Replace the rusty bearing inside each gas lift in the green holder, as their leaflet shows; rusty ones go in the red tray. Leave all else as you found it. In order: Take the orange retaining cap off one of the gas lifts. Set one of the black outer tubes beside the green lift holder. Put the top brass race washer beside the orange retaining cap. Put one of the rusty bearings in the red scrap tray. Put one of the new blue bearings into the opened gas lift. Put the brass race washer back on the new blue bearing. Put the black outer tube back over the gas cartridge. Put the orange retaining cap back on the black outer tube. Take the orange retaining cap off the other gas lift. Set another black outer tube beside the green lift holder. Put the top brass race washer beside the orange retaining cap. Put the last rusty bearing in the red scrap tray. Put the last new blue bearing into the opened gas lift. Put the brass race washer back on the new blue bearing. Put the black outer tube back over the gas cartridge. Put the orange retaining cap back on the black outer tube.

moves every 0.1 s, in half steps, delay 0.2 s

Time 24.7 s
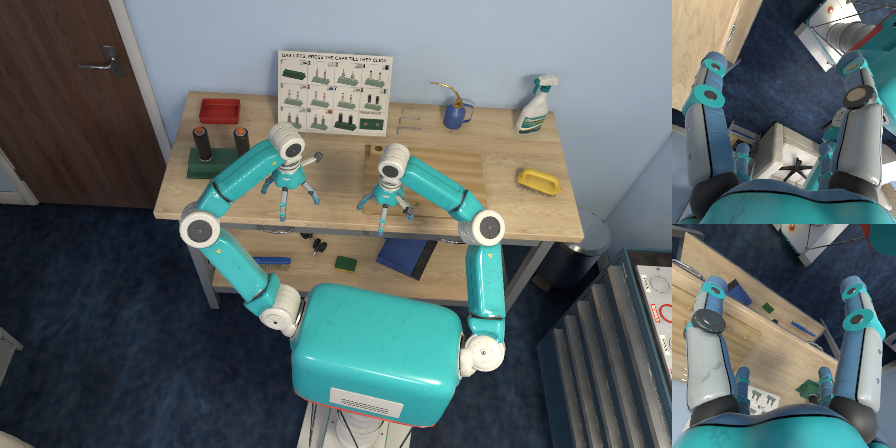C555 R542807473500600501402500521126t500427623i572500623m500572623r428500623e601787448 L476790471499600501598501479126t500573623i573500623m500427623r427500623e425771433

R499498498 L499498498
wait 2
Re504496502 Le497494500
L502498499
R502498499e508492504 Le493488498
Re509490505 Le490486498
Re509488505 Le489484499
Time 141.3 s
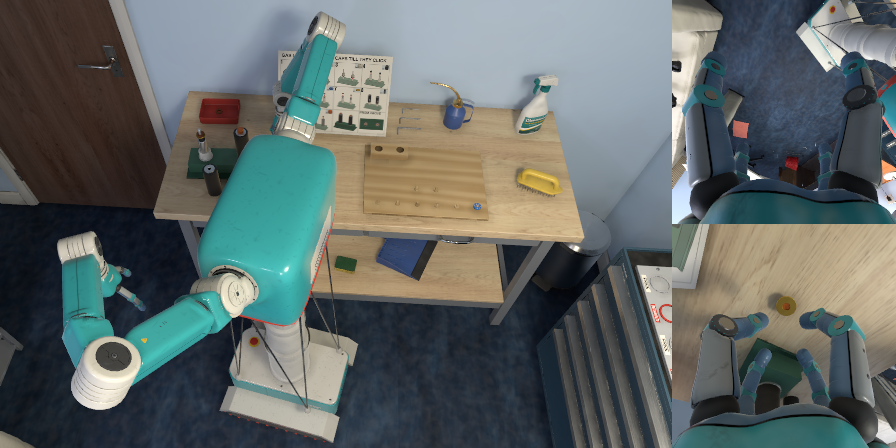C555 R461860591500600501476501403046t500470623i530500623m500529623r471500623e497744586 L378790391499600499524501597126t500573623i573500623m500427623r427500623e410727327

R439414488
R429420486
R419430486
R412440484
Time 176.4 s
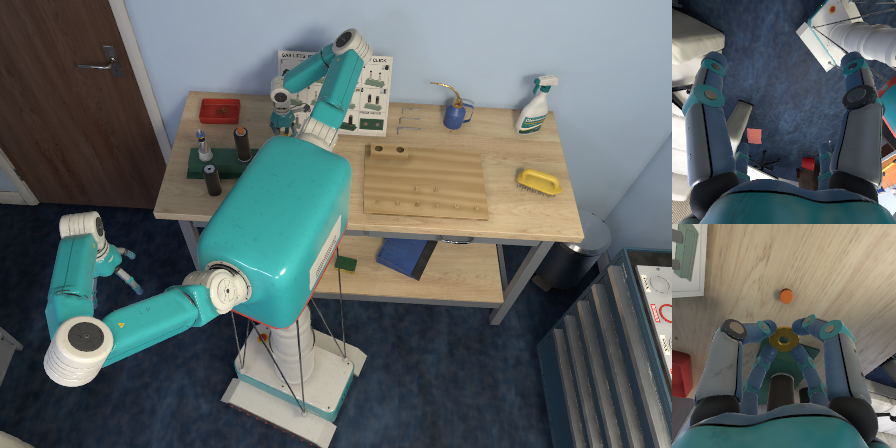C555 R459856591500600500461500408026t500480623i520500623m500520623r480500623e517758586 L375790404499600499539501592126t500573623i573500623m500427623r427500623e396726336

R439418488
R429428486
R421436485
R415442484
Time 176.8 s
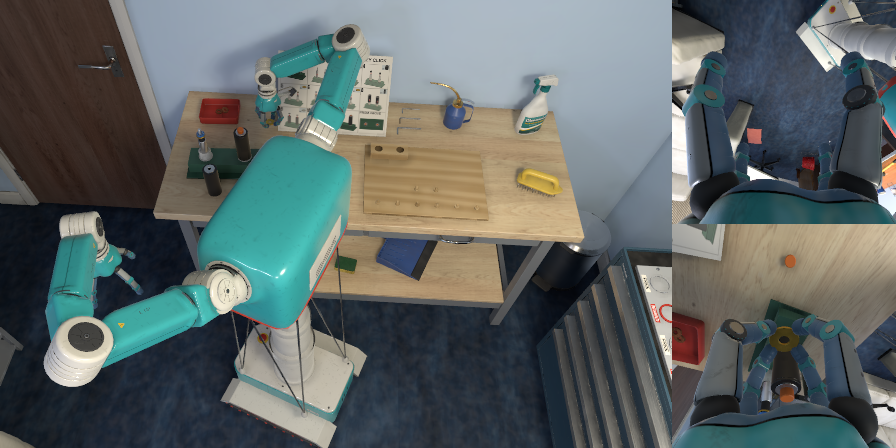C555 R448837589500600500461500408026t500480623i520500623m500520623r480500623e515756587 L375790404499600499539501592126t500573623i573500623m500427623r427500623e396727336

R411450482
R408460482
R405470482
R404480480
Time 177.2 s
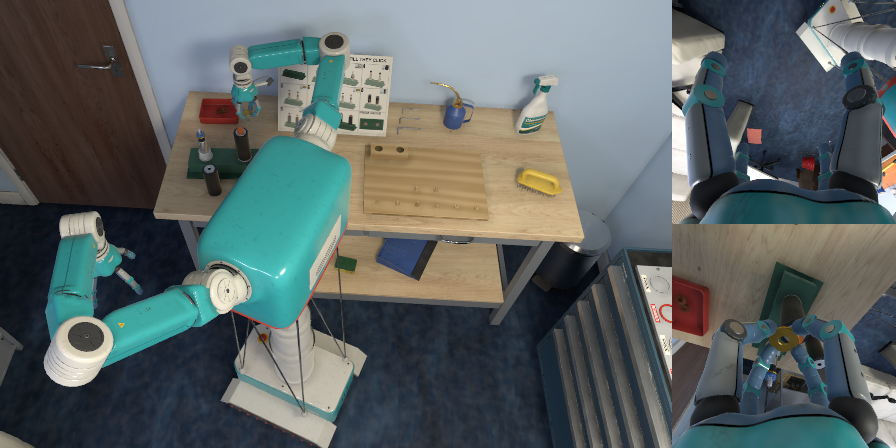C555 R429825585500600500461500408026t500480623i520500623m500520623r480500623e501768592 L375790404499600500539501592126t500573623i573500623m500427623r427500623e396727336

R403490479
R403502479
R407514481
R426528485
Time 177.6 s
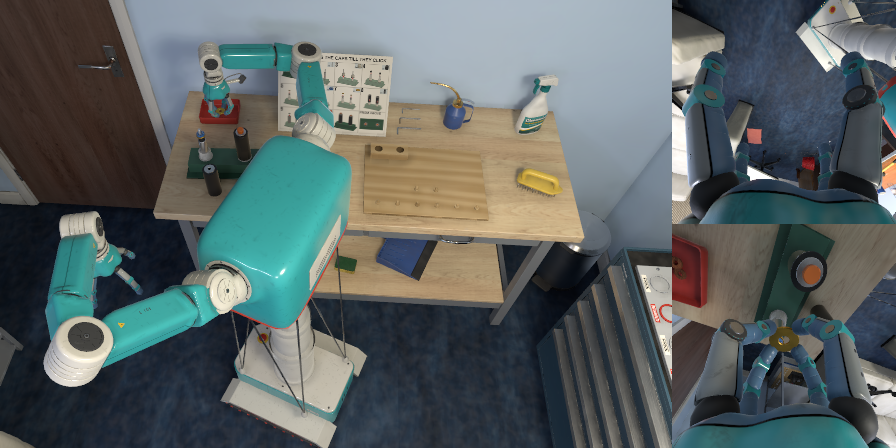C555 R407820581500600500461500408026t500480623i520500623m500520623r480500623e478777592 L375790404499600500539501592126t500573623i573500623m500427623r427500623e396727336

R453536489
R478528495
R493516498
Rm501498500
